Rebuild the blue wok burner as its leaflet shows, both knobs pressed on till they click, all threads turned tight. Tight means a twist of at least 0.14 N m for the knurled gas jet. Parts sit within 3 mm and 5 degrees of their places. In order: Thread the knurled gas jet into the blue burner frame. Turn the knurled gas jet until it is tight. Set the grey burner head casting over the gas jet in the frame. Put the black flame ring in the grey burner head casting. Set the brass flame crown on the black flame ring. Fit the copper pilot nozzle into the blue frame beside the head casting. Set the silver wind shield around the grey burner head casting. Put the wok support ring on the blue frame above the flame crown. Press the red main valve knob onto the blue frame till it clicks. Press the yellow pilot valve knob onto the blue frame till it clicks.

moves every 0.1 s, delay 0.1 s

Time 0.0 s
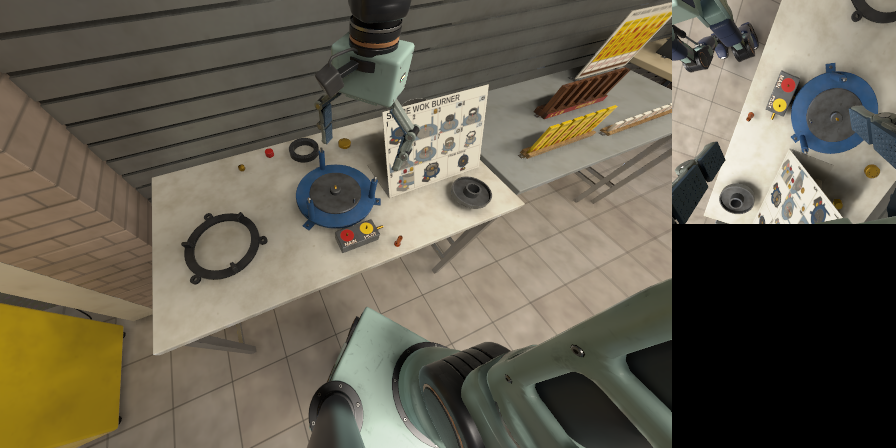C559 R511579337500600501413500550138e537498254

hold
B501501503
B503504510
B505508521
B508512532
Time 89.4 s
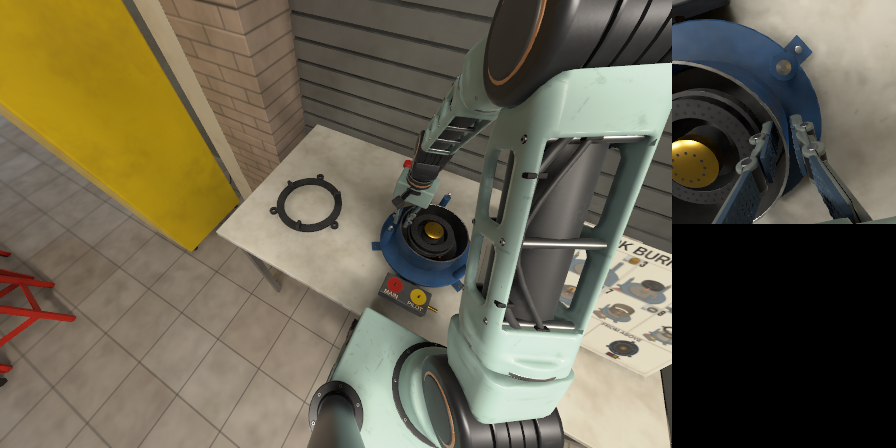C559 R551654347501600500413501550020e538516295

hold
hold
R500487500
R499473501
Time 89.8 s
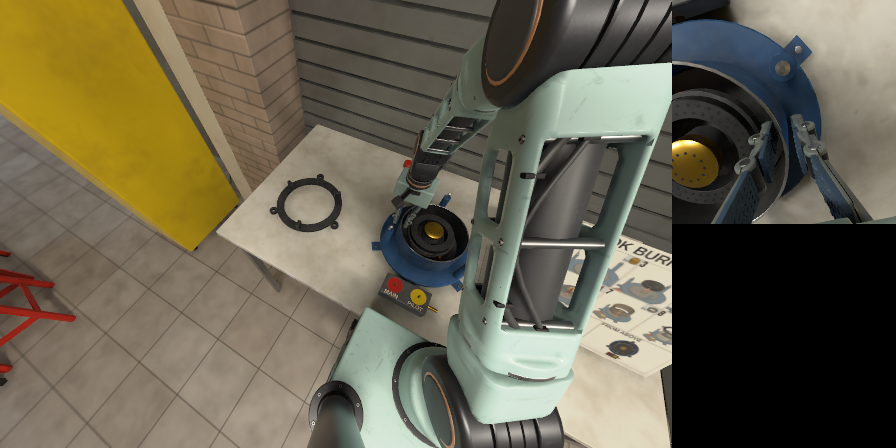C559 R551654347501600499413501550020e538516295

R493464506500496500500
R484464512500492500500
R471477521499489500500
R462493529499486500500
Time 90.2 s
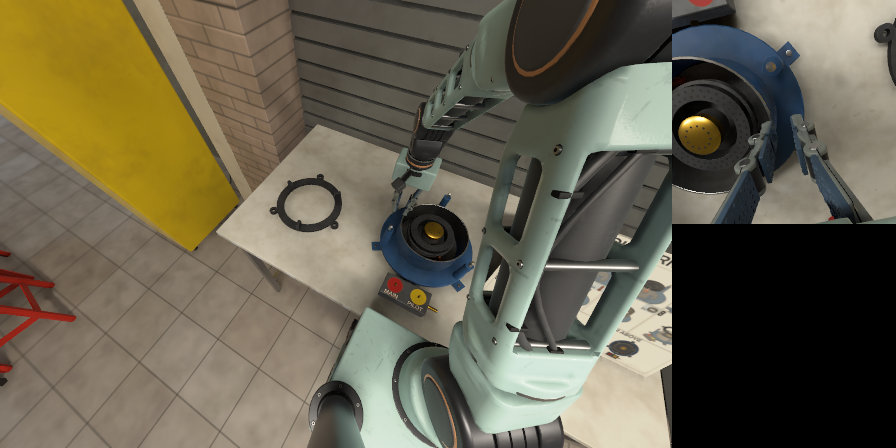C559 R546639351501600500410501543020e537510287

R457503533500483501500
R458505532500483501500
R457505531500483501500
R457505531501482501500
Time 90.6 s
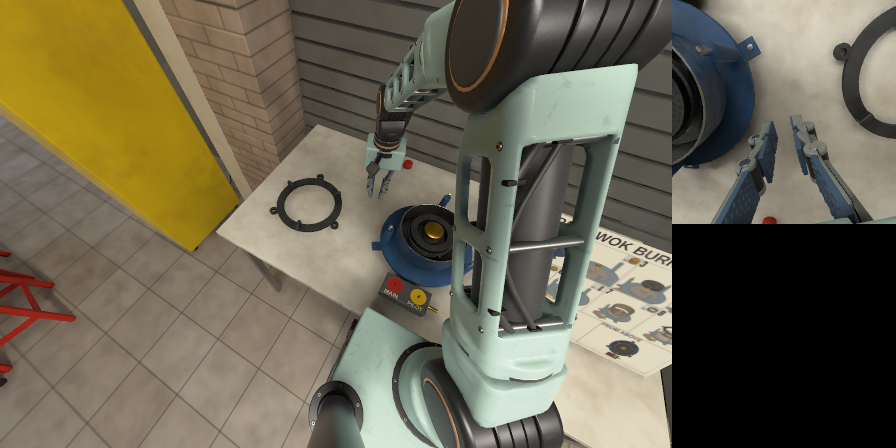C559 R528639365501600499402501519020e531516294

R457506532501482501500
R459508531501483501500
R462516529501484501500
R466523526501485501500
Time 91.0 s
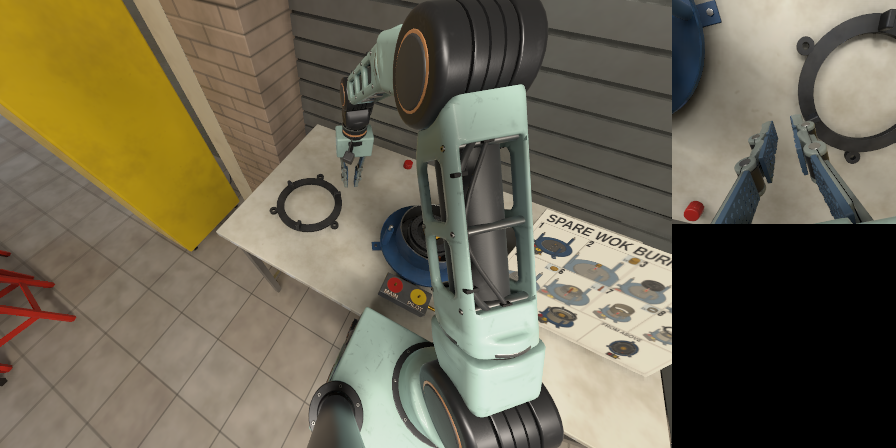C559 R509643378500600500400500492020e525526304

R478527517500488500500
R490525508501492500500e492518511
R497515502501496501500e496507504
hold
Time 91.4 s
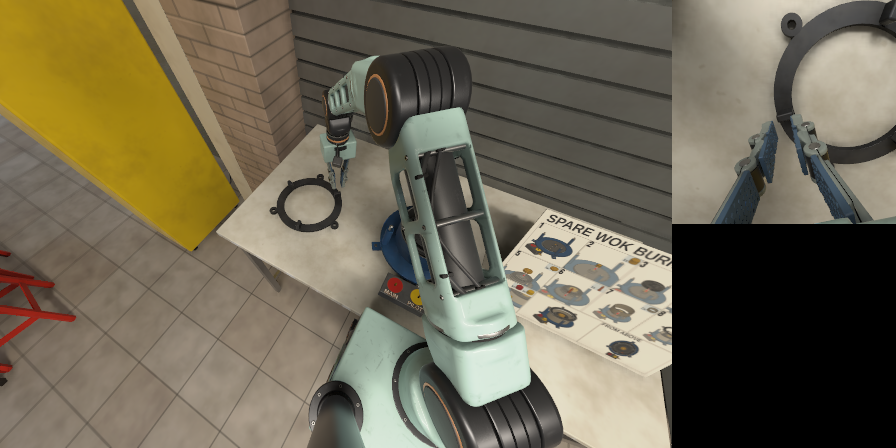C559 R501654385501600499403500476020e520539312

hold
hold
R500515501501500500530
R499529501
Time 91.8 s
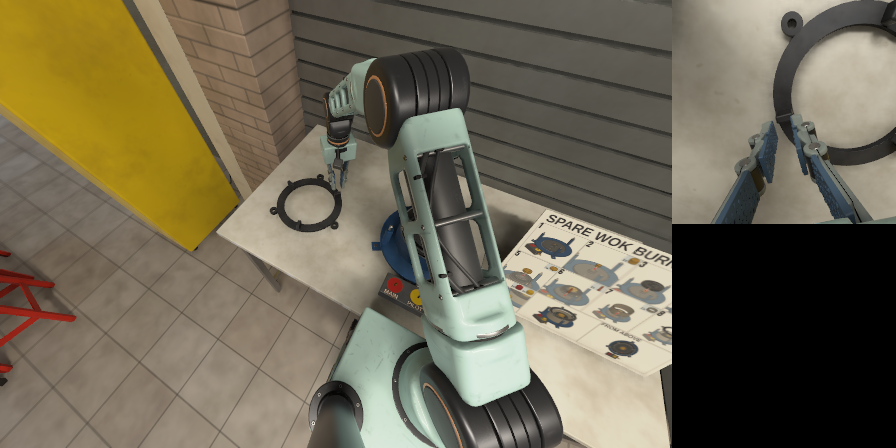C559 R501654385500600500403500476020e520539313

R499533500
R500527501
R500521500
R500515500
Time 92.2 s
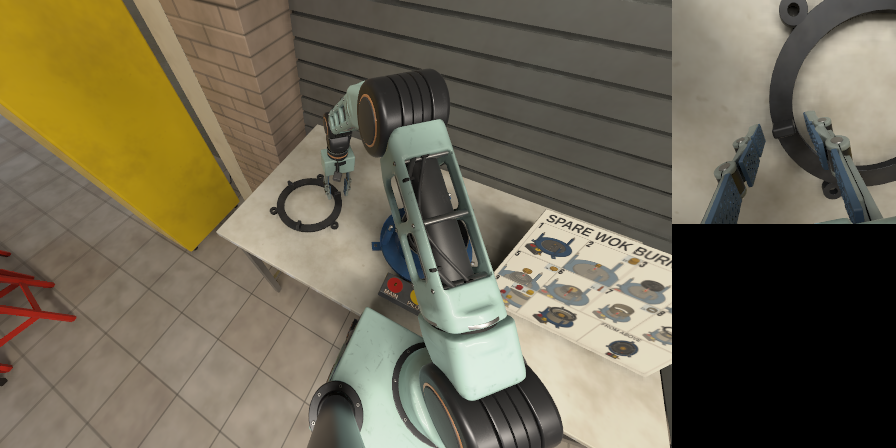C559 R501668385500600500403500476050e519546316

R500508500
hold
hold
R500499500500500500460
R500500500500500500460
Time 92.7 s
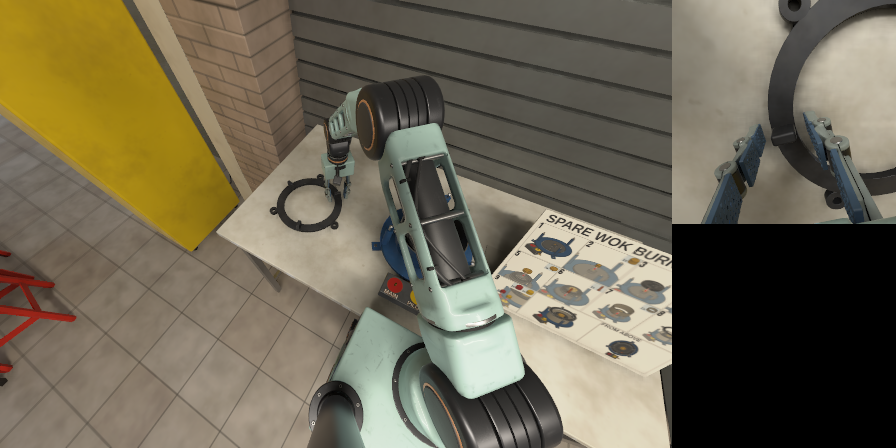C559 R501671385500600500403500476050e519548318

R500500500500500500460
R500500499500500500460
hold
hold
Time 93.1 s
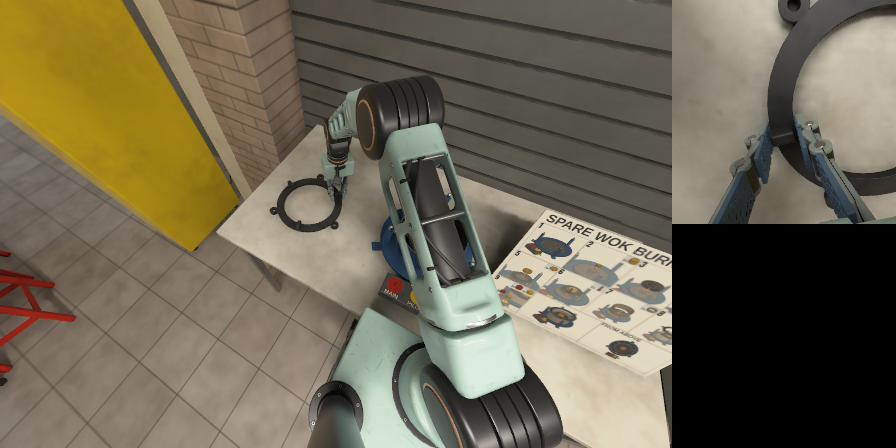C559 R500671385500600501403500475027e519548317

hold
R501500500
hold
Re510500502
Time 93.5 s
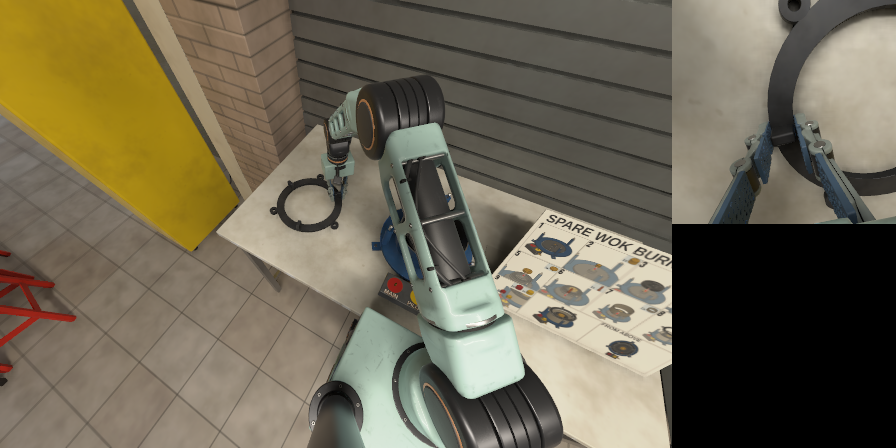C559 R500671385500600501403500475027e519548317

R500500500e518501505
Re521502506
Re522503506
R500500499e522504506
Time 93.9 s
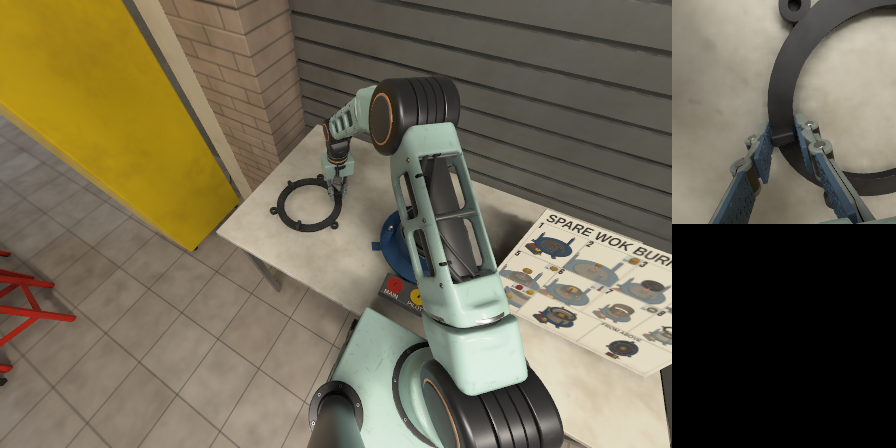C559 R501671385500600501403500475027e525548319

Re522505505
R499497500e516504503
R499493500500500498500e503498499
R498484500501500494500e490492495
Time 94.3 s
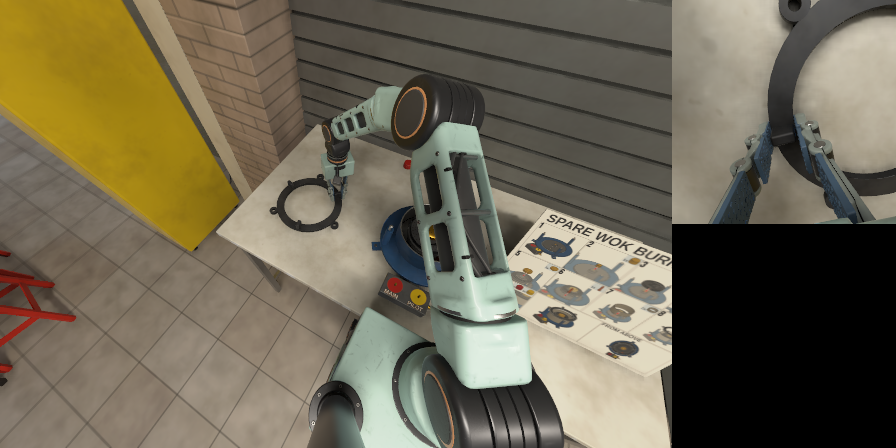C559 R501670385501600501403501475027e533550321

R496474500503500490500
R493468499504500487500
R490461498504500485500
R487458498505500483500
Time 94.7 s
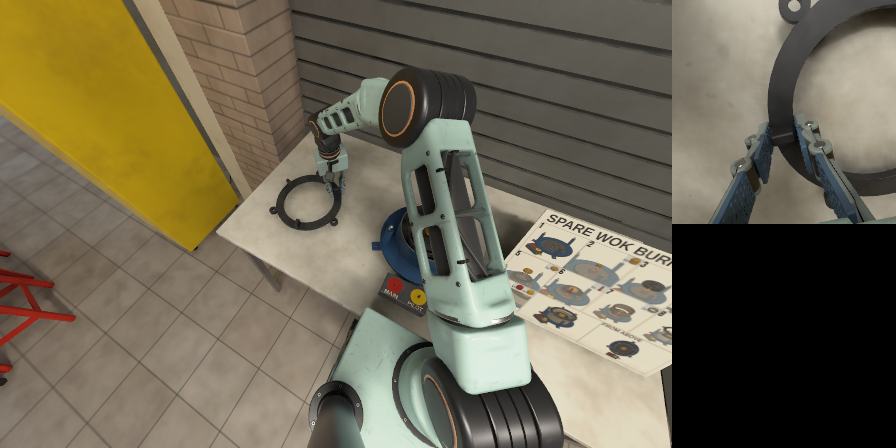C559 R499662384514599504404514476027e526545318

R484458497505499483500
R482460496505500483500
R480462496505499483500
R477463495505499483500
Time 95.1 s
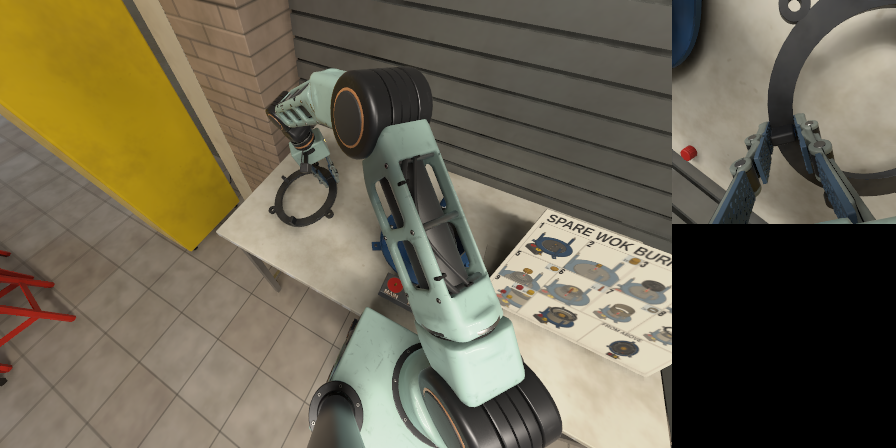C559 R493646383539591510411540478027e509543311

R475465494505500483500
R474468494505500483500
R473471494505499484500
R474474494504499485500
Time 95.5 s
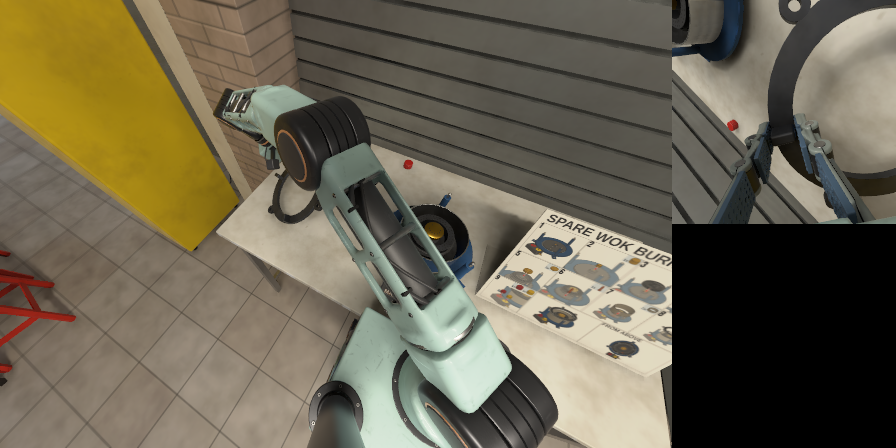C559 R483631380562577515426564481027e493550306

R477479495504500488500
R485480496503500492500
R494474497502500497500
R507466496
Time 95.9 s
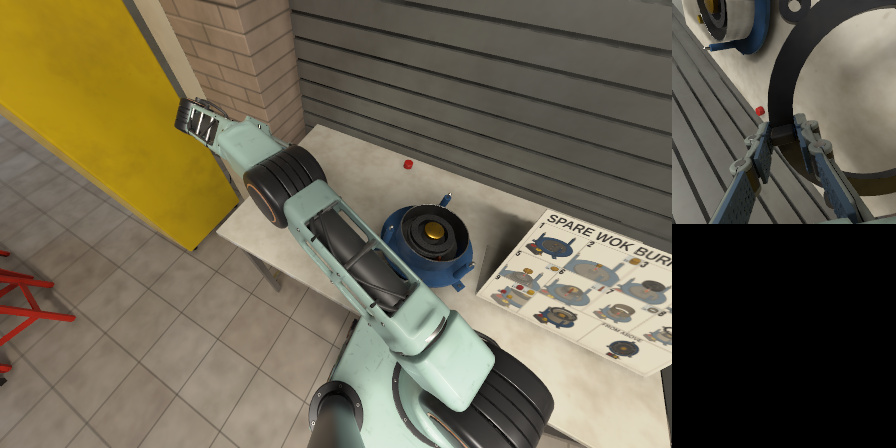C559 R473623378576563519439578484027e481565302

R521463492501502501500
R529465486
R533469483499503503500
R535473481499503503500
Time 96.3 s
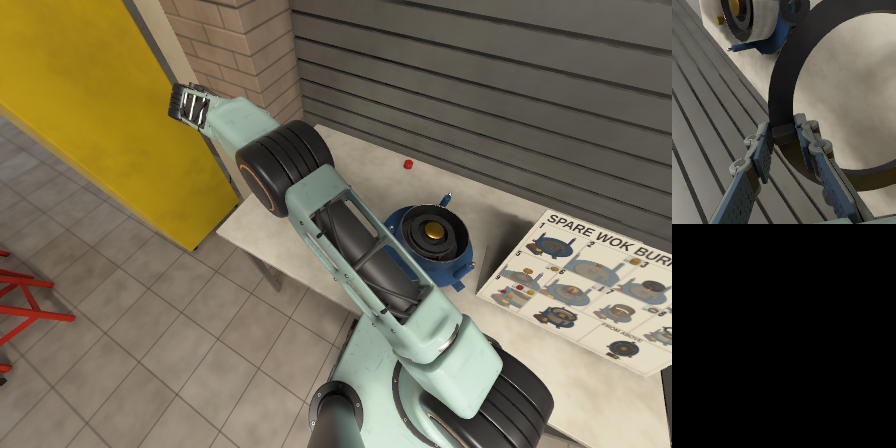C559 R481610375578560519442580487027e485549299

R536477482499503502500
R537478482499504502500
R537478482499504502500
R537478482499504502500
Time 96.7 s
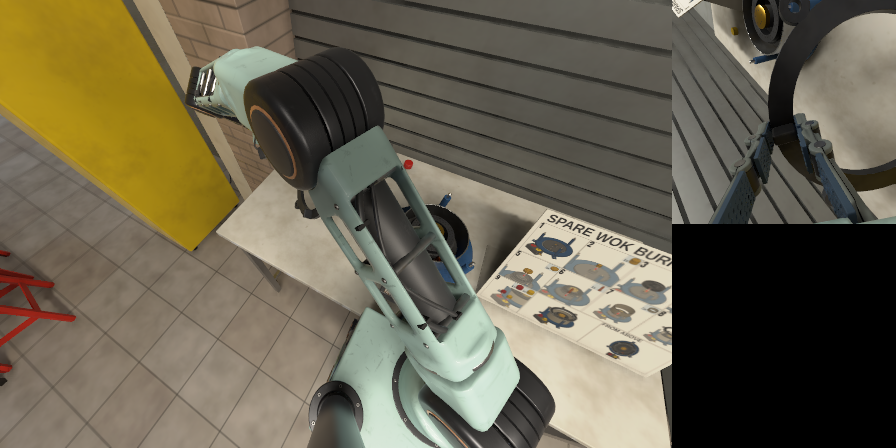C559 R497602367578560516441580488027e496531293

R537479482499504502500
R537479482499504502500
R537478482500504502500
R536479482500503502500
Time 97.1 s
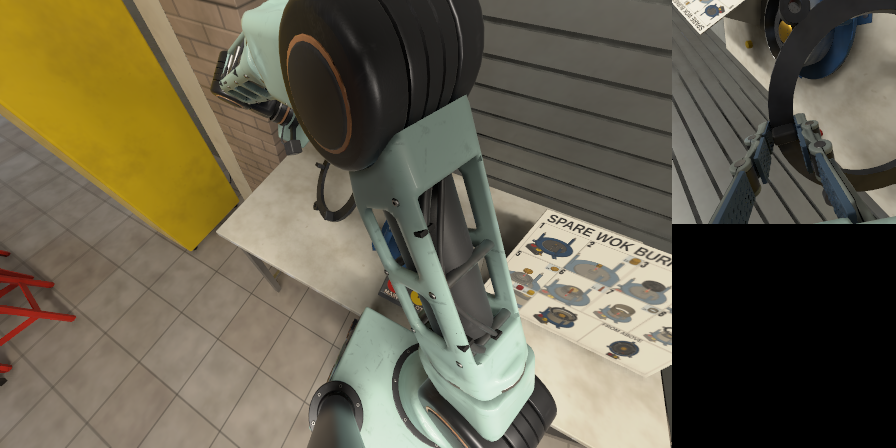C559 R514594359579560512440580491027e506518286

R536479482500503502500
R537479482499504502500
R537479482499504502500
R537480482500504502500
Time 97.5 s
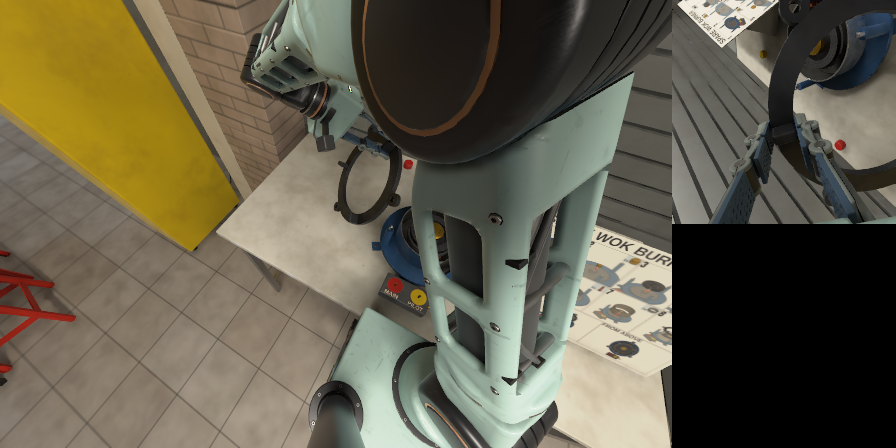C559 R530587352579561508440580493027e516509277

R536480482
R537480482500503502500e528486480
R537482481500503502500
R537486482500504502500
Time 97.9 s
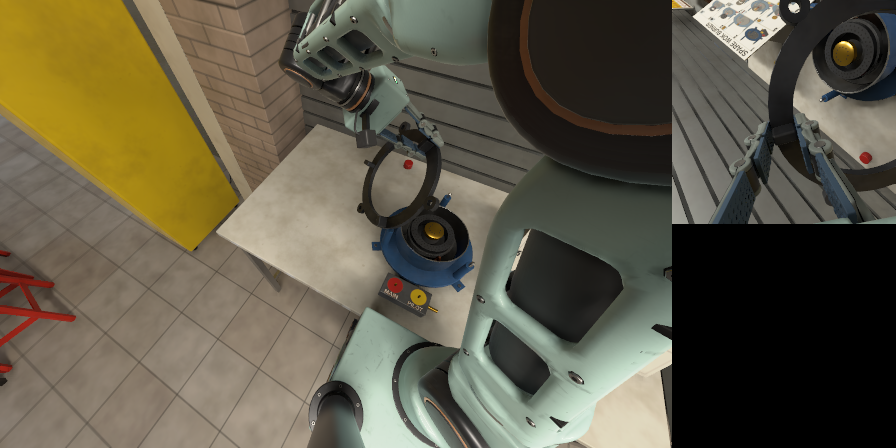C559 R547580344579561505440580496027e527502268

R538490481
R533499484499502501500
R522510488500503501500
R511514493500502502500
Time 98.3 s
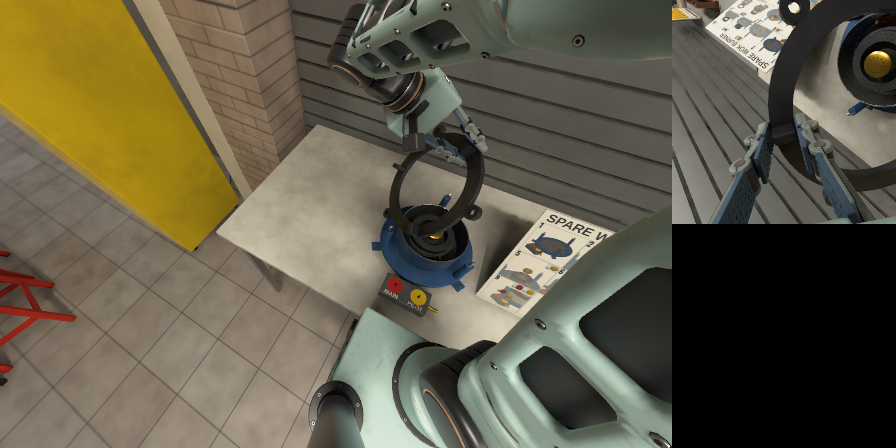C559 R564578337580560502440580498027e533499260

R502507498
hold
hold
hold
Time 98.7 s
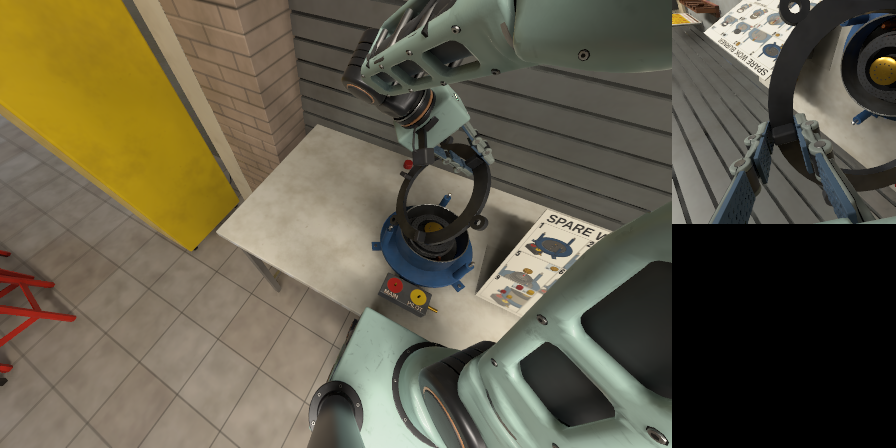C559 R567582335580560501440580499027e534499260

R498497499500500503500
R499498499500500504500
R507509497501501509500
R516521496501501514500
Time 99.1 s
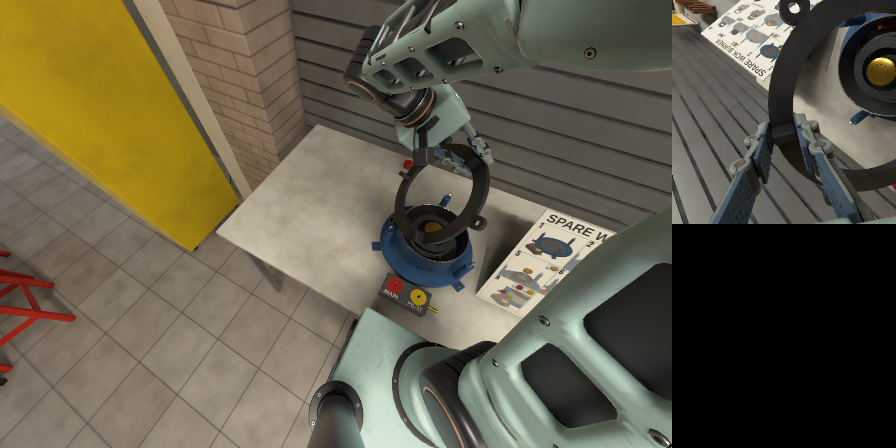C559 R567583335579562501438579499027e534499260

R523528496500501516500
R524526498500500517500
R523525500500500518500
R523522500500501518500
